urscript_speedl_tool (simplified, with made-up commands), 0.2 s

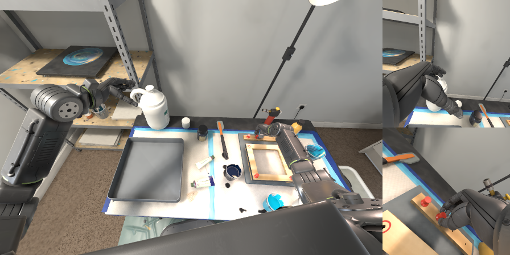R 398 702 479, 0 100 -1, -5 1 100, 11, tips 12 26 105, 20 49 106, 6 49 106, -8 34 55, -18 32 50. L -195 314 387, 72 63 30, 29 11 -95, 81, tips 13 10 103, 18 -89 104, 3 -89 105, -11 -90 102, -24 -88 86. Base. Head -10 53. Camera 753, 0 79 61, 100 0 0

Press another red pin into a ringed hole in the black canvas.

right: speedl(in_tool([0.000, -0.001, -0.086, 0.00, 0.00, 0.00]), a=5)
right: rq_move(255)
right: set_thumb([0.000, 0.039, -0.015])
right: set_index([-0.003, -0.015, -0.010])
right: set_middle([-0.001, -0.015, -0.010])
right: set_ring([0.000, 0.000, -0.010])
right: set_little([0.004, 0.005, -0.007])
left: speedl(in_tool([0.000, 0.000, 0.000, 0.00, 0.00, 0.00]), a=5)
left: rq_move(0)
left: set_thumb([0.000, 0.000, 0.000])
left: set_index([0.000, 0.000, 0.000])
left: set_middle([0.000, 0.000, 0.000])
left: set_ring([0.000, 0.000, 0.000])
left: set_little([0.000, 0.000, 0.000])
set_base([0.000, 0.000, 0.00])
set_head([0.00, 0.00])
